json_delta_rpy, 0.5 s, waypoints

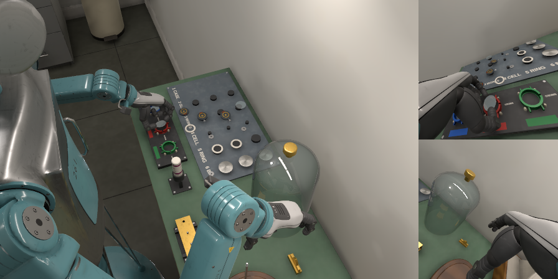R 478 -284 218, 0 0 -100, 100 0 0, 96, tips 15 -12 123, 21 106 124, 4 106 125. L 360 251 24, 10 -27 -96, -94 -34 0, 16, tips 17 -25 106, 17 -68 108, 6 -44 65. Base. Camera 261 -584 955, 18 61 -77, 94 -33 -4

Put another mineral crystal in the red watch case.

{"right": {"position": {"x": 0.3, "y": -0.1, "z": 0.1}}, "left": {"position": {"x": 0.7, "y": 0.1, "z": -5.2}, "rotation": {"roll": 0.0, "pitch": 0.0, "yaw": 0.1}, "grip": 0.01, "thumb": {"thumb_x": -0.3, "thumb_y": -2.5, "thumb_z": -0.5}, "index": {"index_x": 0.9, "index_y": 3.2, "index_z": -1.8}, "middle": {"middle_x": 0.0, "middle_y": 0.0, "middle_z": -0.1}}}
